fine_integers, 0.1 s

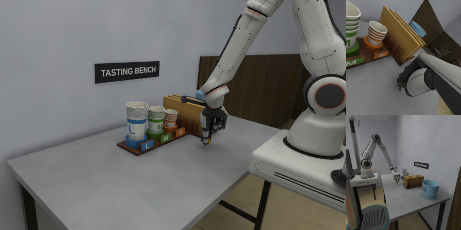R 466 -25 847, 1 -3 -100, 44 -90 3, 0, tips 21 53 177, 34 72 178, 9 76 179, -14 58 90, -30 56 82. Base. Camera -41 828 1271, 61 -73 -31, -75 -65 7
46582,-2550,84665,30320,7059,30,0,2100,5315,17736,3415,7193,17846,929,7579,17853,-1427,5769,9005,-2999,5634,8158,0,0,0

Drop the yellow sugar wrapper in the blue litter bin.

46612,-2502,87625,30326,7061,2,0,2139,5892,17576,3334,6926,17755,908,7307,17722,-1462,5815,8965,-2946,5629,8159,11,17,0
